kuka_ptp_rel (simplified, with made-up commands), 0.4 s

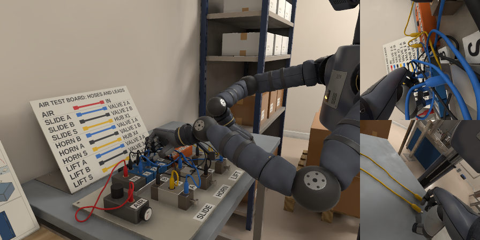R joints 74 22 -92 89 109 -98 -114, 397 -69 851, 0 0 -100, -100 -6 0, 15, tips 17 26 107, 17 68 108, 6 44 74, -10 40 66, -21 39 60. L joints 40 32 -42 93 18 -46 -31, 703 197 920, 73 38 -56, -50 86 -6, 0, tips 17 -35 107, 19 -55 109, 6 -45 63, -10 -42 56, -22 -42 51. Torso joints 676. Base. Camera 449 938 1251, 18 -95 -25, -98 -19 0

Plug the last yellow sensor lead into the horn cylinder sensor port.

R: PTP_REL {A1 -1.01, A2 -1.34, A3 -0.51, A4 -3.36, A5 -1.23, A6 0.15, A7 -1.50}
R: GRIP(14.9)
L: PTP_REL {A1 -1.21, A2 0.04, A3 -0.06, A4 -1.02, A5 -0.70, A6 1.90, A7 0.13}
L: GRIP(0.1)
